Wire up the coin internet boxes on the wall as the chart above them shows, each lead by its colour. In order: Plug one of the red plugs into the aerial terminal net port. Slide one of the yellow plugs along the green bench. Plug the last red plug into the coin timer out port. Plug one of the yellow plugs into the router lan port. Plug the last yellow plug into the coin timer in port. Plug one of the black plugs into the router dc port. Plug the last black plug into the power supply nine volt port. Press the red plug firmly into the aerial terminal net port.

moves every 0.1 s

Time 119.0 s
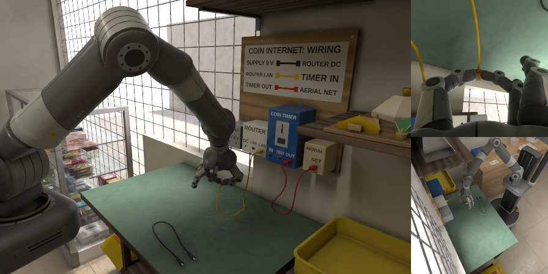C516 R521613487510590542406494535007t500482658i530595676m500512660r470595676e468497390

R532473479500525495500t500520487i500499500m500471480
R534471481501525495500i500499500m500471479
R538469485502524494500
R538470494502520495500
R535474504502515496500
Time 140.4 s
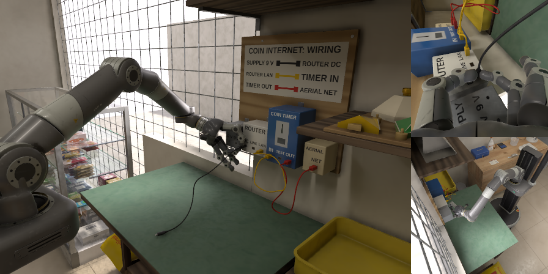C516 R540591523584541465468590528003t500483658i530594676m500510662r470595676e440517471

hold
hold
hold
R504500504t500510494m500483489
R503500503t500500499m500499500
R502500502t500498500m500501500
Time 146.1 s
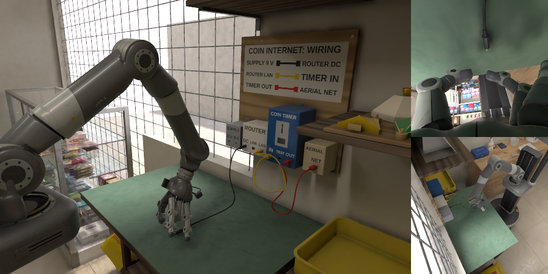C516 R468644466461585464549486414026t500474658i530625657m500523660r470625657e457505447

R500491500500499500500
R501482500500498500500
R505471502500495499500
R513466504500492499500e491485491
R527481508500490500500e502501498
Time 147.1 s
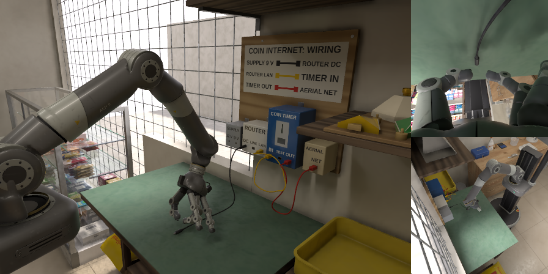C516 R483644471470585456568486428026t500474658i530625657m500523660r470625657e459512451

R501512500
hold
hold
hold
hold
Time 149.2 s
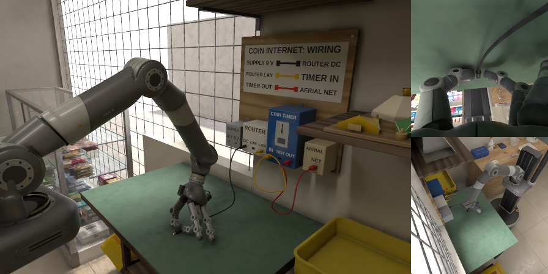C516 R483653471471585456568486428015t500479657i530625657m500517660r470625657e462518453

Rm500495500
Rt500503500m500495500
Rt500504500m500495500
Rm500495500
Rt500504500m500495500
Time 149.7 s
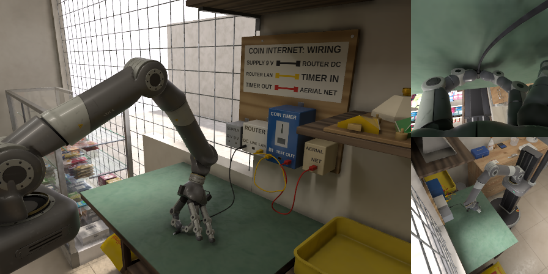C516 R483653471471585456568486428005t500483658i530625657m500511660r470625657e462518453

Rt500502499i500499501m500495498r500499501
Rt500509495i500494505m500485490r500494505
Rt500515490i500493506m500475481r500493506
Rt500514491i500492506m500477484r500492506
R500500500i500492506m500477483r500492506
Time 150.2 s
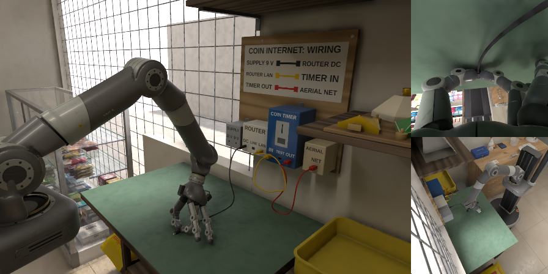C516 R483653471471585456568486428004t500483658i530617663m500511661r470617663e462518453

R501494501t500512492i500492506m500479486r500492506
R503486504i500492505m500480486r500492505
R505477507499498500500t500509494i500492505m500485490r500492505e496490497
R506471509499494500500t500508495i500492505m500486491r500492505
R506469511498486502500t500509494i500492505m500485490r500492505
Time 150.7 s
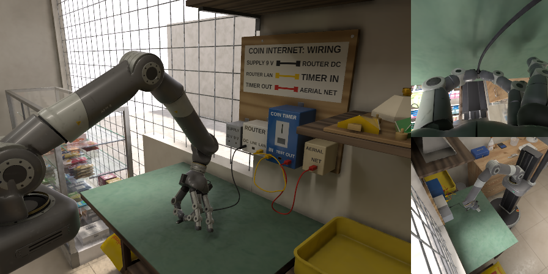C516 R485642474474585454573486433004t500483658i530605671m500510661r470605671e460513452

R505469513496478504500t500511493i500492505m500482488r500492505
R505472514495474505500t500512492i500492504m500479486r500492504
R505475513495473506500t500514490m500477483
R505478512495473506500t500516489m500474481
R505480512494473506500t500518487i500498501m500472478r500498501
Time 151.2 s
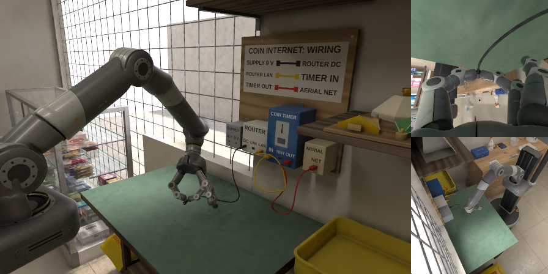C516 R488627481493579439597491478004t500483658i530596676m500510661r470596676e451511459

R504481513493474507500
R503482512492474507500t500520487m500470477
R504483512492474507500
R503484512492475508500e489502510
R504485512491475508500e489502509
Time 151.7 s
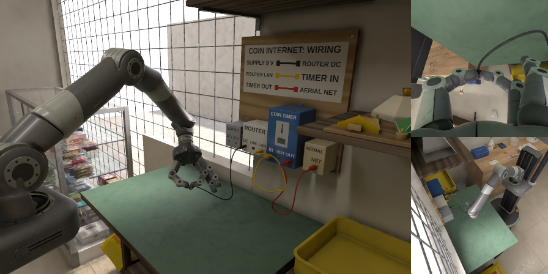C516 R491617488515570430596506527004t500484658i530595676m500511661r470595676e444511465

R504485512490475508500
R503485512490476509500
R504486512490476509500
R506487512489476508500
R506487512488476508500
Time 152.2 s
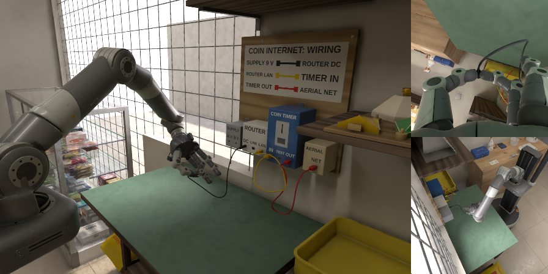C516 R494610494535561429574528561004t500484659i530595676m500511661r470595676e436510469

R507488512488477508500
R508488512488477508500
R508489513488477508500
R509490513487477507500
R510490513486477507500e494496500
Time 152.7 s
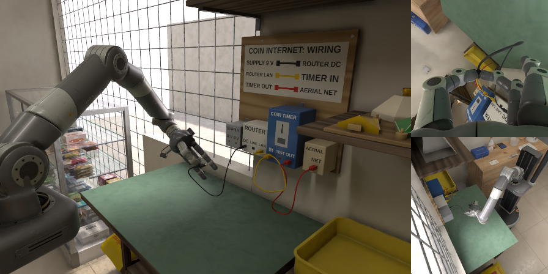C516 R498603501557552437536554576004t500484659i530595676m500511661r470595676e430508471

R511490513486477507500
R512490513486478506500
R512491514485478505500
R514492515485477505500
R516492515485477504500
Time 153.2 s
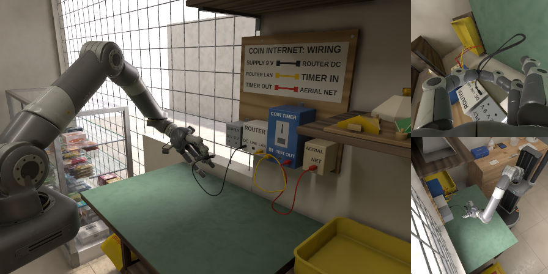C516 R507597510578543454493578562004t500484659i530595676m500511661r470595676e427506470

R518491516484478503500
R519492518484479503500
R521492520485481502500
R523492520488484501500e506502499
R520494518493490501500
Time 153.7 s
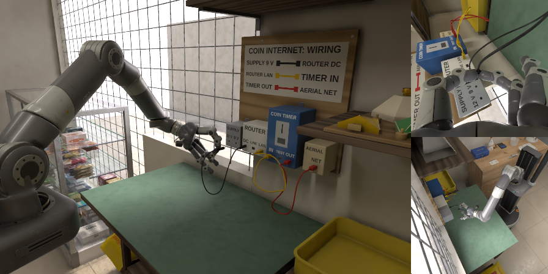C516 R518592522589537472472591532004t500484659i530595676m500511661r470595676e427505470

R516496513
R509498507t500518487i500499500m500471479r500499500
Rt500515490i500496501m500476484r500496501
Rt500512493i500494502m500481488r500494502
Rt500510494i500497501m500484490r500497501
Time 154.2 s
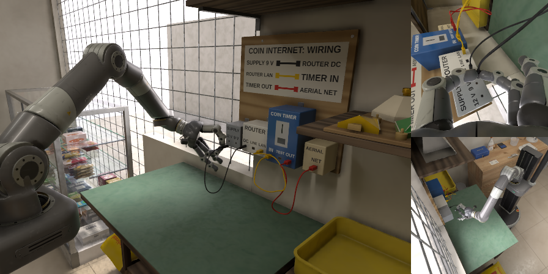C516 R522592524589537473472591531003t500484659i530591677m500511661r470591677e429507470

Ri500501500r500501500
Ri500503499r500503499
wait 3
R502499502501499499500
R505499504502499498500i500502499r500502499
R506499504503499498500
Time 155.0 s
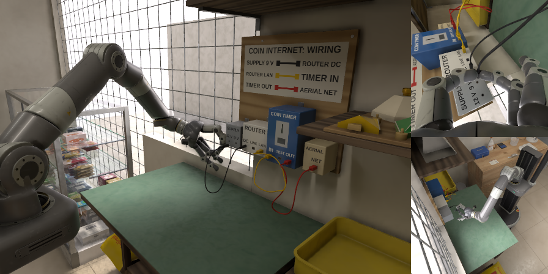C516 R522592525590536474473591531004t500484659i530593677m500511661r470593677e429507470

R506499504502498498500
R507499504501499499500
R507500506
R508500507
R508499506
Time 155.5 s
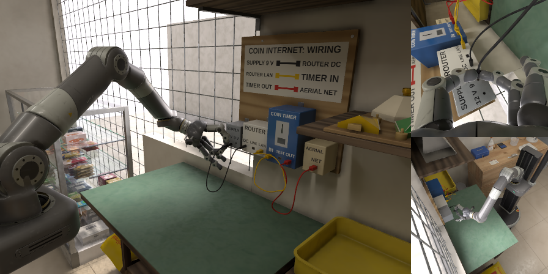C516 R526591528591535476474591533004t500484659i530594676m500511661r470594676e430510472

R507499505
R505500504
R504500504
R503500503
R503500502
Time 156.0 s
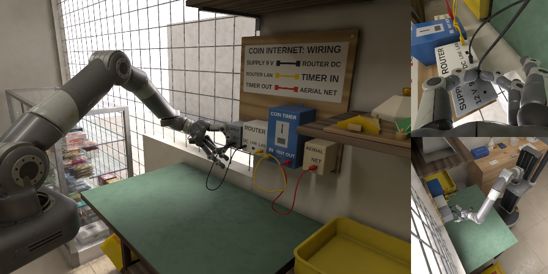C516 R529591531591535476474591533004t500484659i530594676m500511661r470594676e431512473

R503500502
Rt500511493m500483489
R502499501t500513492m500480487
Rt500514491m500477485
Rt500516489m500475482
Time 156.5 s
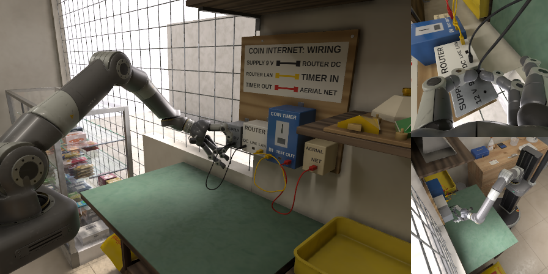C516 R530591531591535476474591533004t500484659i530594676m500511661r470594676e432513473

Rt500518488m500472480
Rt500520486m500470477
hold
R503500501
hold
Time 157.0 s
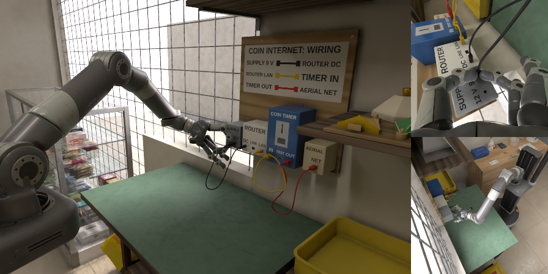C516 R530591531591535476474591533003t500484659i530594676m500511661r470594676e432513473

R504500502
R505500502
R506500503
R506500504
R507499504
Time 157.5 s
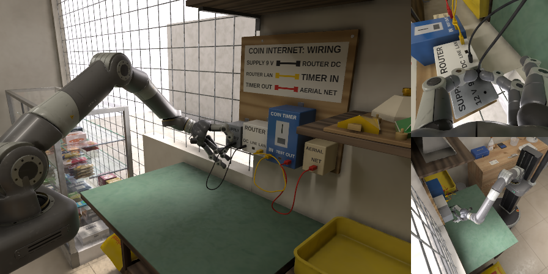C516 R530591531591535476474591534004t500484659i530594676m500511661r470594676e432514474

R508499505
R508500505
R507499505
R507500504
hold
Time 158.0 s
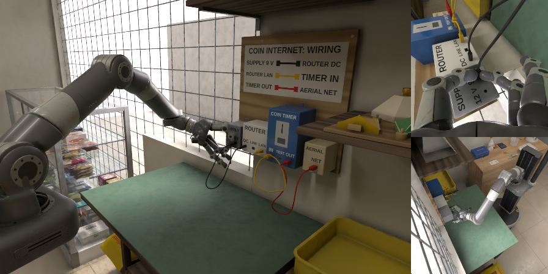C516 R532591533591535476474591534004t500483659i530594676m500511660r470594676e433515474

hold
R505500501t500515490m500476484
R504500501t500505497m500491496
R503500500t500499500m500501500
R502500499t500498500m500502500
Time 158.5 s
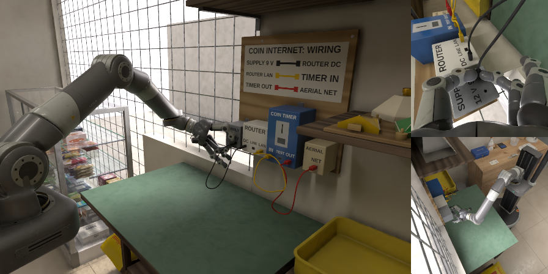C516 R532591533591535476474591534004t500483659i530594676m500510661r470594676e433515474

R501500498t500496500m500504500
Rt500495500m500505500
R499500499t500489500i500514493m500513500r500514493
R498499499t500493500i500517491m500510500r500517491
R493498500i500517490r500517490
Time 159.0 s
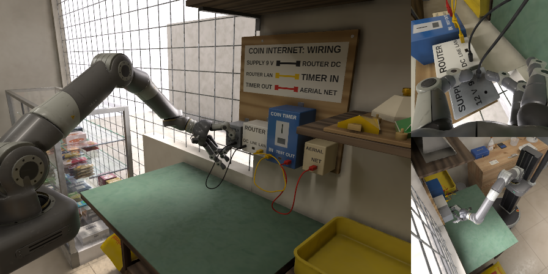C516 R531591532591535476474591533025t500474659i530608670m500522660r470608670e432514474

R487496500t500500499i500516489r500516489
R481493500i500513490r500514490
R476492500i500510492r500510492e490488496
R468490497e487484494
R462488492r500502498
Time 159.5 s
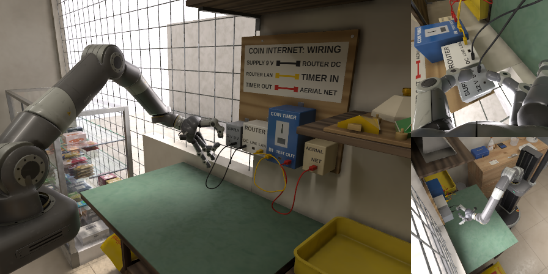C516 R518587531591535477474591533026t500474657i530623658m500524661r470623658e427508472

R458487487i500502499
R458487482r500501499
R460487479
R461487478
R463488479
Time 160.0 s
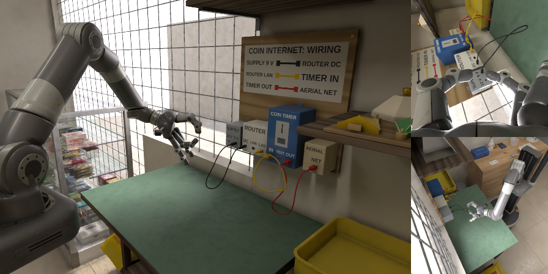C516 R495580521591535478474590533026t500474658i530625657m500524661r470624657e415494463

R468490481e488484485
R476493486
R485495491
R492497496
hold
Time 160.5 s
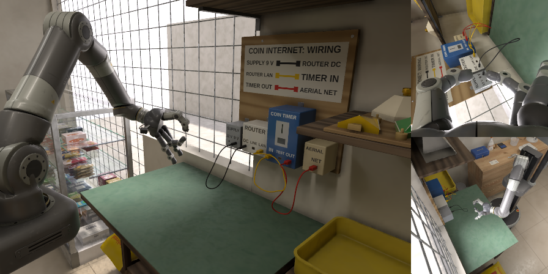C516 R485576515591535477474591534026t500474658i530625657m500524661r470624657e410487457

hold
hold
hold
R504500495504501501500t500503500m500496499
R508500489509503503500t500503499i500498502m500494497r500498502
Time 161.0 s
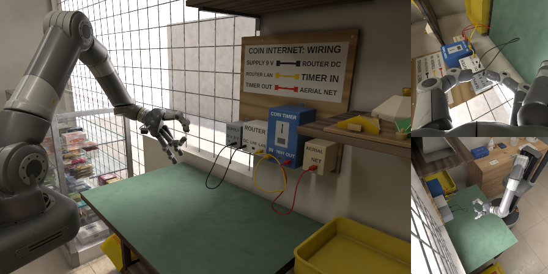C516 R487577514590537477473589538023t500476657i530625657m500522660r470624657e411487457

R512499482514506505500t500503501i500499500m500497500r500501500
R514499479518508507500t500503499i500498501m500494498r500498502
R515499478522510508500t500508496i500496504m500487494r500494505
R515499478524511509500t500501499i500503497m500498499r500499500
R515499479523512510500t500499501m500505502r500505496
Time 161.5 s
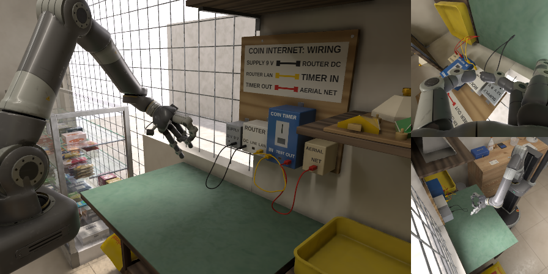C516 R494577503581555479472567569007t500481655i530620661m500511656r470618663e416479442

R514499480523513510500i500505495m500509504r500505496
R514499481522515509500r500505496
R513498481522515509500r500504496
R513499483522515510500r500503497
R513499482521516510500r500503497
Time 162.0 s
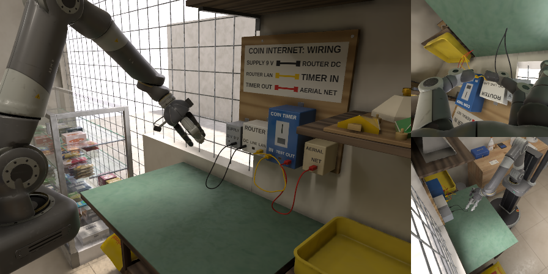C516 R501577492562577488491522597018t500478657i530625656m500520659r470622660e418473427

R513499482520517509500r500504496
R512499483520518508500
R511500483520518508500
R512500482520518508500r500503497
R512500482519519507500
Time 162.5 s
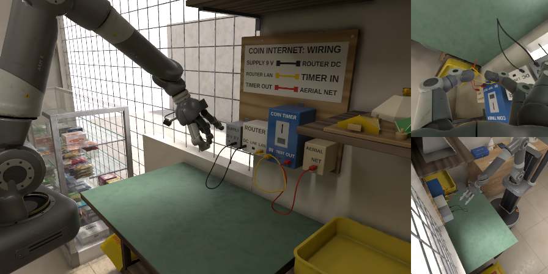C516 R508577483548588501525485596019t500478657i530625656m500520660r470621660e417470418

R512500483519519506500
R512501484519519506500
R513501483519519506500r500503497
R513501483519519506500
R513501485520519505500
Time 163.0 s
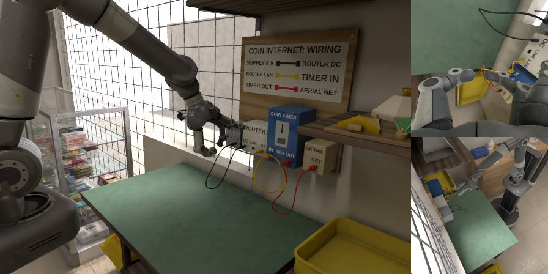C516 R515578474541590517560459569019t500478658i530625656m500520660r470620661e417469411

R514501486520519505500r500503497
R515502486520519505500
R515503486520519504500r500503497
R515503487520518504500r500503497
R514502490519516504500r500503497
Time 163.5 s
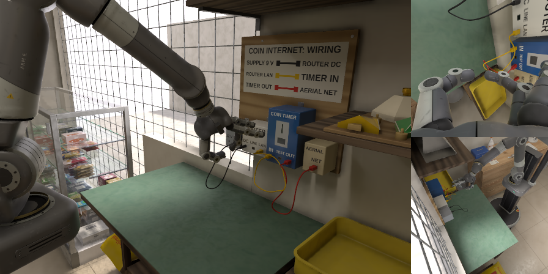C516 R523579467543583535582448524019t500478658i530625656m500520660r470618663e418469406

R513503492518514503500r500507494
R512503493517513503500
R512502493515512503500r500508493
R511502494515511502500r500503497
R511503495515510502500e513503483
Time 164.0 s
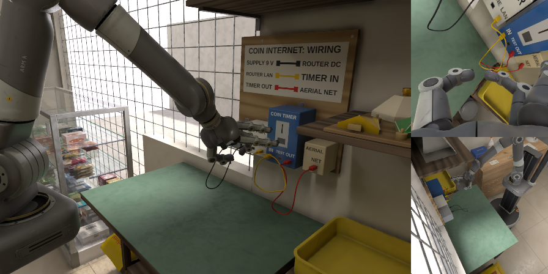C516 R530580464548573548586451488019t500478658i530625656m500520660r470625657e424470401

R512502494515510502500
R512502494515509502500
R513502495516509502500
R515503494519511503500
R518504493522512504500e522510484
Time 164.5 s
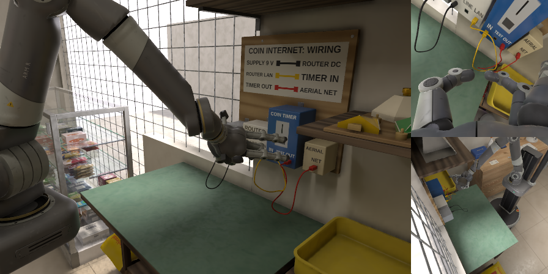C516 R538582461555559559584465457019t500478658i530625656m500520660r470625657e432473393

R522504491523512504500e527514482
R525505489525512504500
R528506488525511504500
R532507487524510504500
R541507485516506502500
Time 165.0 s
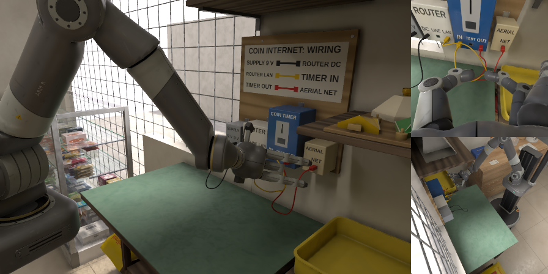C516 R554585455564536568574498432019t500478658i530625656m500520660r470625657e450483383

R550508486507503501500e533529482
R553507494e532530488
R552505504
R542505513
R531507517
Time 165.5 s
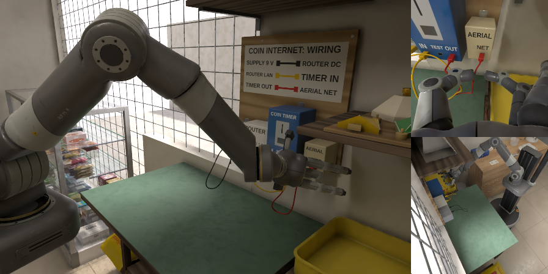C516 R581588456564534569573501432019t500478658i530625656m500520660r470625657e467499378

R521507515
R514506512
R509506511
R507506509
R505504506
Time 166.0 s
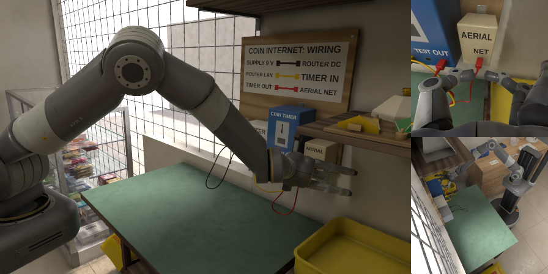C516 R588592462564534569573501431019t500478657i530625656m500520660r470625657e473506383

hold
hold
hold
Rt500499501
hold
